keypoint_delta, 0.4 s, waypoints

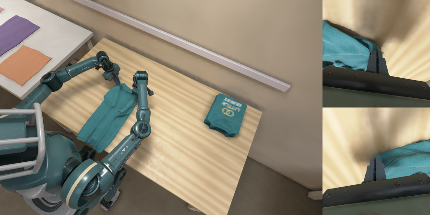R -109 1002 613, -13 99 5, -48 -2 -88, 3. L -255 1002 707, 27 95 -14, 48 -1 88, 3. Base. Camera 1844, 3 89 46, 100 -3 0

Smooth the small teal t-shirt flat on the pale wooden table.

R503517511498501488502500496 L507516509492502490496501498 B500500500
